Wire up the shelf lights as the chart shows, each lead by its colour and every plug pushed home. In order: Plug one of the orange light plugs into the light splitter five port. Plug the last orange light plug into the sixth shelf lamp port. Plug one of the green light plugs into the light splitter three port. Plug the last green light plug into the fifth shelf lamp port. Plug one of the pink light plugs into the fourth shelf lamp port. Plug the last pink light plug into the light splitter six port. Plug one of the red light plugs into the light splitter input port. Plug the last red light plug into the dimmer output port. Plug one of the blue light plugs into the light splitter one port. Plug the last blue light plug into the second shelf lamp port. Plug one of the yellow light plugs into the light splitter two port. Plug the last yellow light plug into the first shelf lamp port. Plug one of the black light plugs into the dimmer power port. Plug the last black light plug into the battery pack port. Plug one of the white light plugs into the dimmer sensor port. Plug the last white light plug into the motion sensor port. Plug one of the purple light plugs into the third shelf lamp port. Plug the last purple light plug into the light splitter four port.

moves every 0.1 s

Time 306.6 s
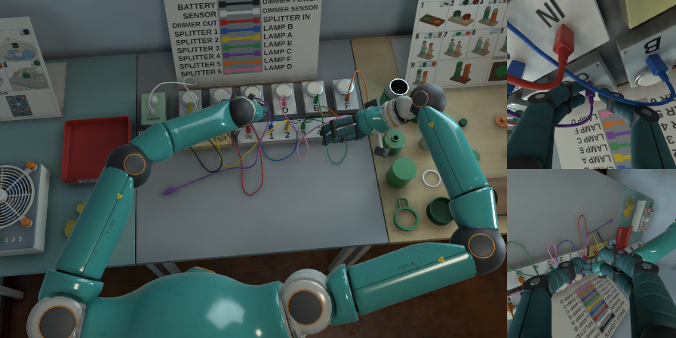C568 R545754371429571499431430481021t500480645i512518646m488519647e600717298 L499803420513583555411486543018t500519645i512485646m488483646e434733345

R491503499497501500500 L489471487t500501500
R481507497495503501500 L481464481500501501500t500499500m500500501
R469510495492505501500 L470462477500505503500m500501500
R459513494489506501500 L463466474500510505500m500501500
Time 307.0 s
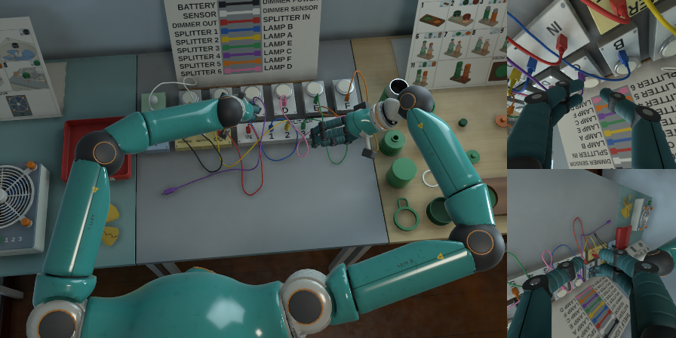C568 R539757370429570497431429487021t500480645i512518646m488519647e600717300 L493790414513582555412484545022t500520645i512482647m488480647e421717346

R451516494488506501500 L458471474500515507500
R447517493487506501500e490493521 L455476475501518509500e449468488
R446518492486507501500e488492524 L454479477501520510500e449473484
R447517492486507501500e485493527 L454481477501521510500e449479482
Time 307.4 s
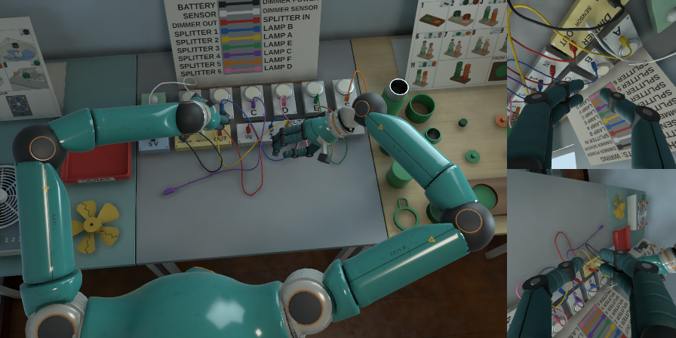C568 R514764366427567489432428510021t500480645i512518646m488519647e595714309 L472777401517583553430472566021t500520646i512482647m488481647e398703340

R447519492486507501500e482494530 L454483477502522510500e449483479
R447519492486507501500 L454485478503522510500
R447519492486507500500 L454486478503523511500
R447519493486506500500 L455486478503523511500
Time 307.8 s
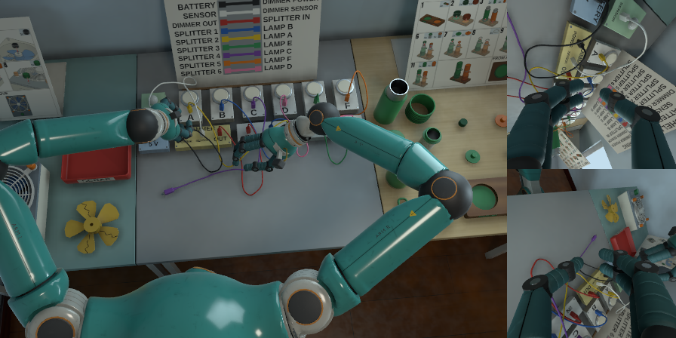C568 R491773362425564483434432533021t500480645i512518646m488519647e586712324 L452770391522583551460460583021t500520646i512482647m488481647e376697330

R447521493486506500500 L455486479503523510500
R448522493485507500500 L455488479504523510500e455501464
R449522493485507499500 L455488479505524510500
R450524493485506499500 L456487479505525510500
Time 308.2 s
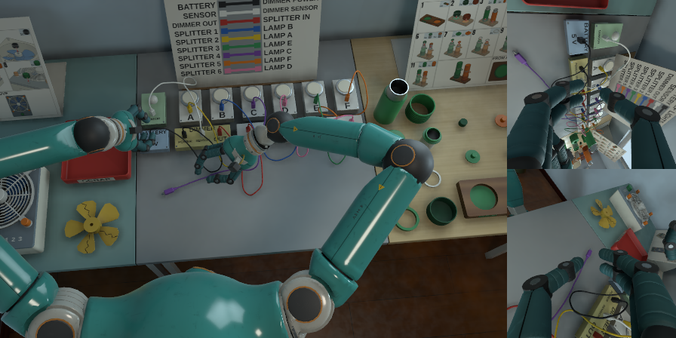C568 R468782359424560475437443553021t500480645i512518646m488519647e571714340 L433764382527583549498450587021t500520646i512482647m488481647e355698314

R451527493484506499500 L456488480505525510500
R455530493484506498500 L456489480505525510500
R467535496486506498500 L456489480506525510500
R480541498489505499500 L456489480507525509500
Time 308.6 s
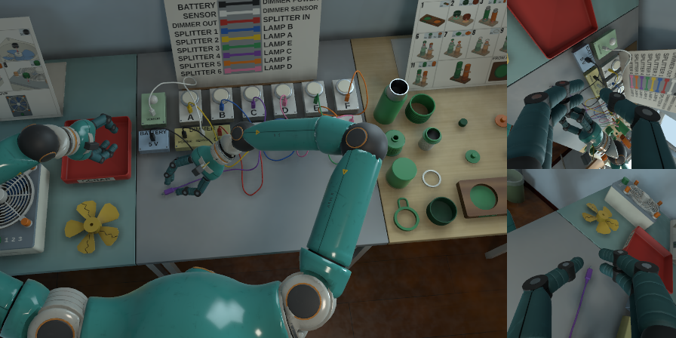C568 R449795356423556468441459570021t500480645i512518646m488519647e554724352 L413758373532583545536445575021t500520646i512482647m488481647e340706295

R491540500494503499500 L457489480507525509500
R497534502 L458489481508526510500
R497520508 L458489481508526510500
R494507514 L458490481509526509500
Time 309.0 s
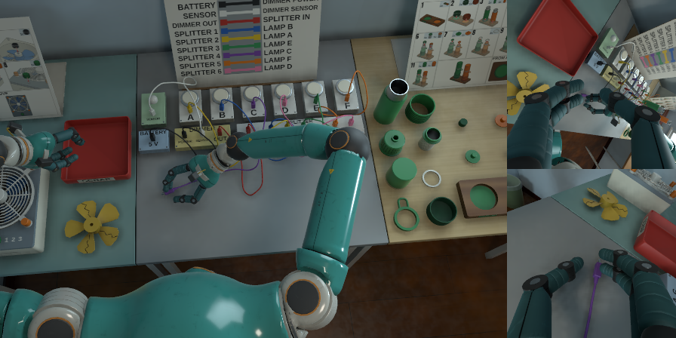C568 R446810357423555467443464574021t500480645i512518646m488519647e549735355 L394753364537583542568445549021t500520646i512482647m488481647e332714277

R494500513 L458490482509527509500
R496500508 L460491483509527509500
L465492484509525508500
L471493486509522507500
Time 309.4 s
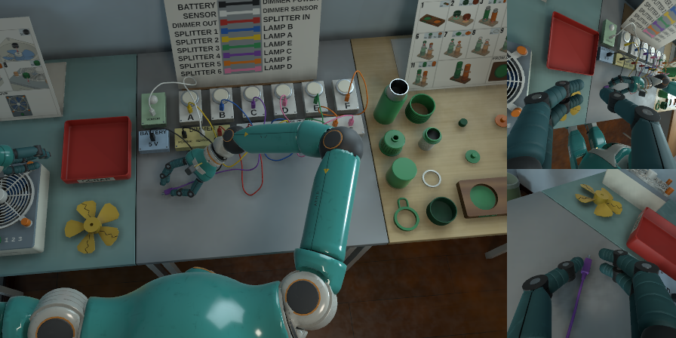C568 R444810361423555467443464574021t500480645i512518646m488519647e546736356 L377749356542582538586451511021t500520646i512482647m488481647e330721265

L479495491507517505500
L486497495504512503500
L493498498502506502500
hold
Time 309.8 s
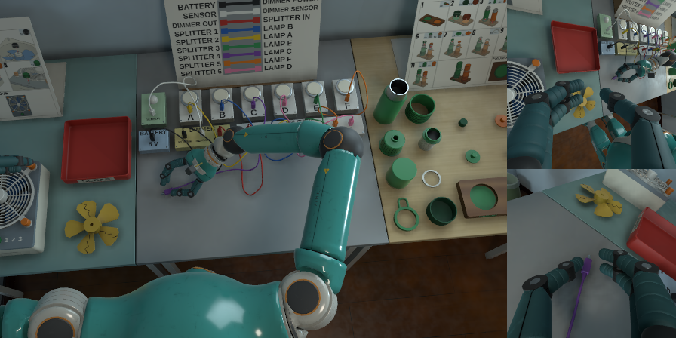C568 R444810361423555467443464574021t500480645i512518646m488519647e546736356 L370748354545582537589455491021t500520646i512482647m488481647e330722262

L501500500
hold
hold
hold
R502502499500499501500
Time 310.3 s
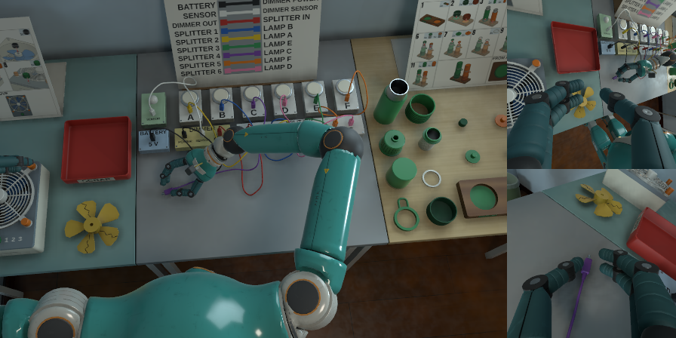C568 R444810361423555467443464574021t500480645i512518646m488519647e546736356 L370748354545582537589456490021t500520646i512482647m488481647e330722262

R503505498m500499500
R502508499t500503499i500498499m500496499
R500510500t500503500i500497500m500496500
R500510500t500504500i500496500m500495500
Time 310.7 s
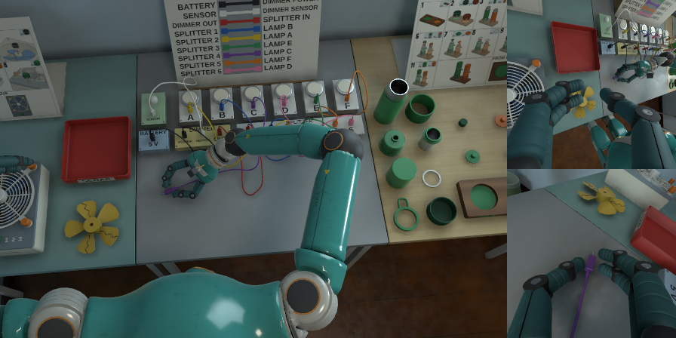C568 R445813361423554467442463573017t500482645i512517646m488516646e547738356 L370748354544582537589456491021t500520646i512482647m488481647e330722262

R500508500t500503501m500495500
R500505500t500504501i500496501m500495500
R500503500t500504501i500496501m500495500
Rt500504500i500495500m500498500
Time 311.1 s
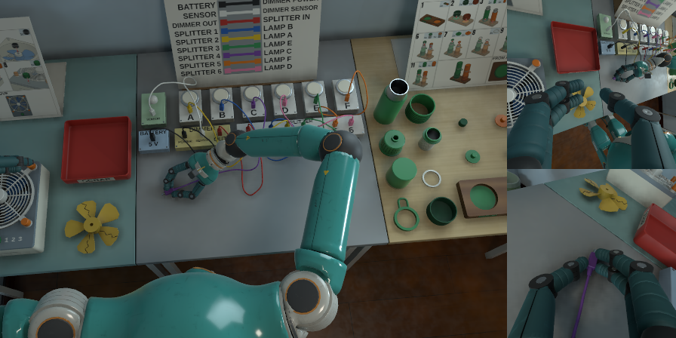C568 R445815361423554466442463573008t500488645i512513647m488512647e546740356 L370748353544582537589456491021t500520646i512482647m488481647e330722262

Rt500499500i500494499m500500499
Ri500494499m500500499
Ri500495500
Rt500509497i500495498m500492497
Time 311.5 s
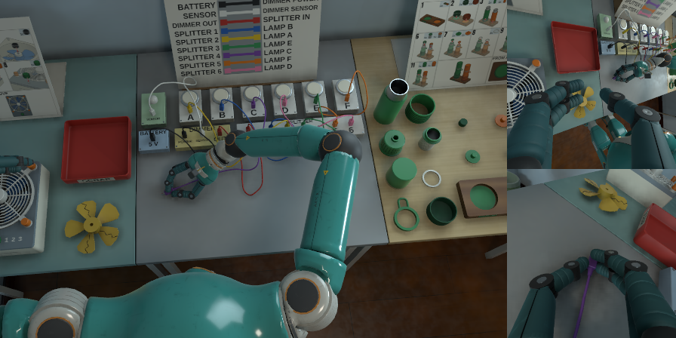C568 R445815361423554467442463573005t500488645i512506646m488513647e546740356 L370748353544582537589456491021t500520646i512482647m488481647e330722262

Rt500518492i500489494m500485494
Rt500524487i500485491m500479491
Rt500520488m500478490
R500499500t500519489m500477489
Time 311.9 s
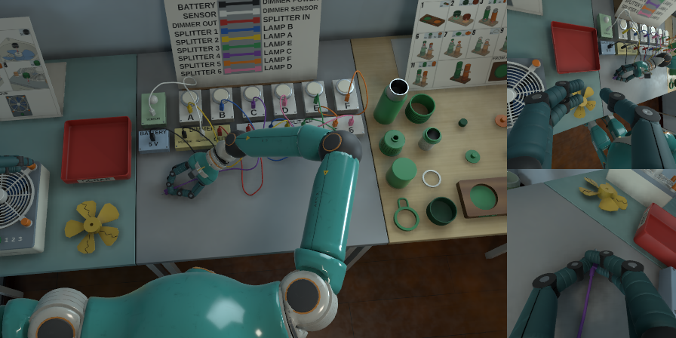C568 R445815361423554467442463573000t500493643i512499642m488513647e546740356 L370748354544582537589456491021t500520646i512482647m488481647e330722262

R500496500t500518490i500491495m500476489
R500489497t500516492i500493496m500478490
R502480494t500510496i500497499m500482493
R507467491502499500500t500505498i500501501m500486495
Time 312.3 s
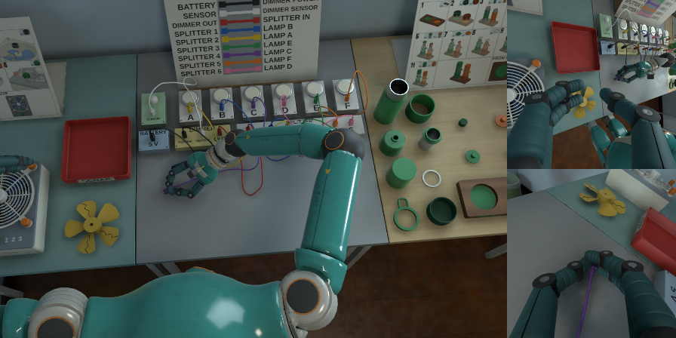C568 R445811360423554467443463573000t500493643i512499642m488513647e548736356 L370748354544582537589456491021t500520646i512482647m488481647e330722262

R512457490504498500500
R519453493510495501500t500507497
R526454496516492503500t500510496i500498499m500485494
R532459500521490503500t500509496m500486494
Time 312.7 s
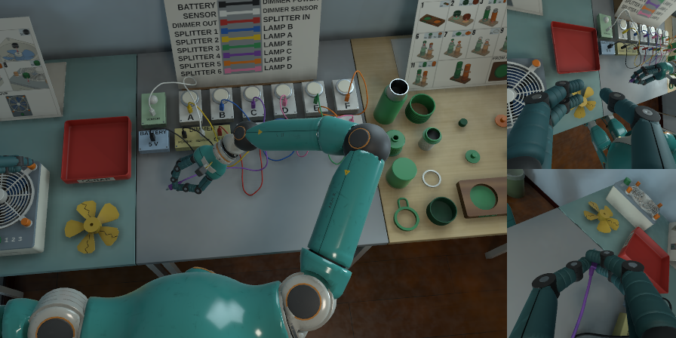C568 R452793357424557469440454565000t500492644i512500644m488512647e558719349 L370748354545582537589456491021t500520646i512482647m488481647e330722262

R535465503524488503500
R536471506525487502500t500511495i500497498m500484493
R537476509526486501500t500513493i500495497m500482492
R537480511526485501500t500516492i500493496m500480491
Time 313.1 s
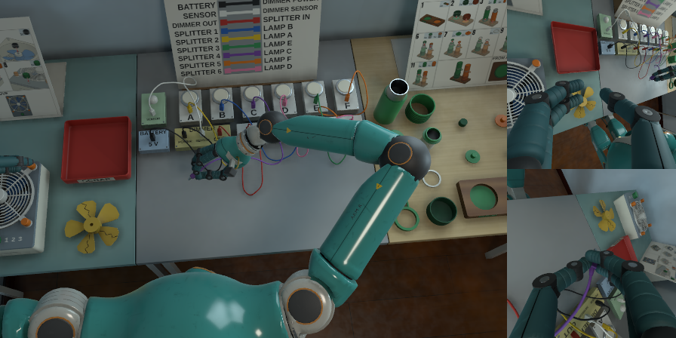C568 R469777359427565480432432527000t500492644i512500643m488512647e572710337 L370748354545582537589456491021t500520646i512482647m488481647e330722262

R537483513526485500500t500518491i500492496m500478490
R538486514526485499500t500516492i500493497m500479490
R539488515525484499500t500517491i500493496m500478489
R539490517525484498500t500511494i500497498m500482491
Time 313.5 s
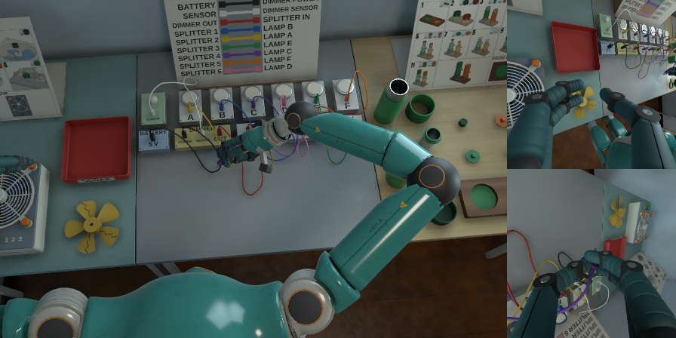C568 R486771366430571490431430483000t500493644i512499643m488513647e583710326 L370748354545582537589456491021t500520646i512482647m488481647e330722262

R538491519525484497500t500506497i500501500m500486494
R538493520524483496500
R539495520524483495500
R538496521524483495500
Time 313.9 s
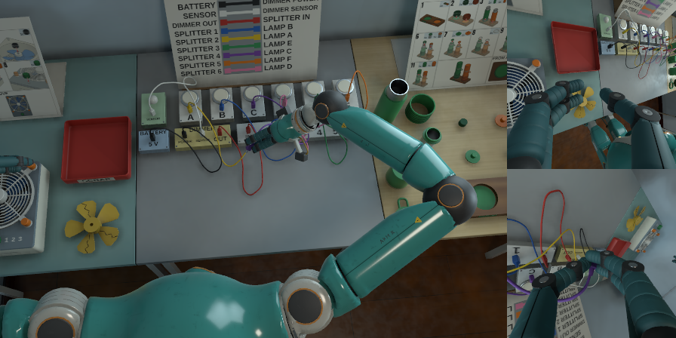C568 R504768374435576500437447443000t500491644i512500643m488512647e590713318 L370748354545582537589456491021t500520646i512482647m488481647e330722262

R538498523523482494500e506500490
R538500525522482494500
R538501526522482493500t500508497i500499500m500486494
R538505527521483492500
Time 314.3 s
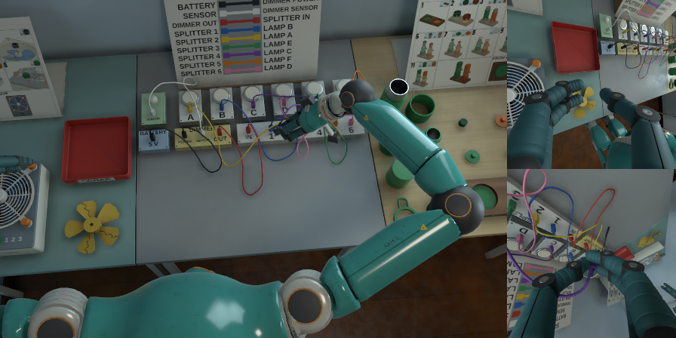C568 R518768384440579509451472417000t500491644i512500643m488512647e592714315 L370748354545582537589456491021t500520646i512482647m488481647e330722262

R537507529520483492500t500507497m500487494
R537510532519484492500
R535515533517485492500
R532524534513488493500t500510496i500498499m500485494
